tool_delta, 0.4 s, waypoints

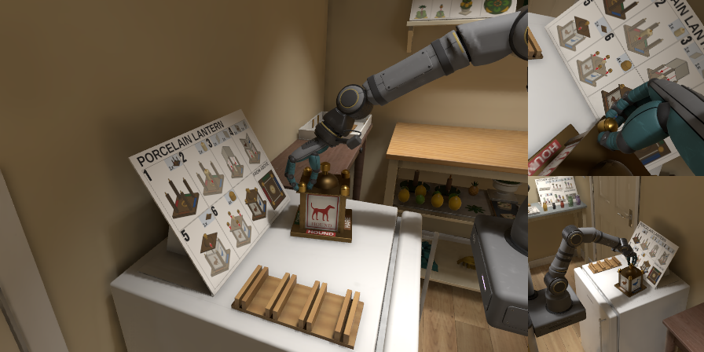R 81 327 697, -1 100 0, -100 -1 7, 17, tips 12 24 105, 18 54 106, 4 53 106. Base. Camera 459, -1 40 92, 100 3 0

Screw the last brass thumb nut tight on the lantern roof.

R500500500500500529483t505532484i499479491m500489494
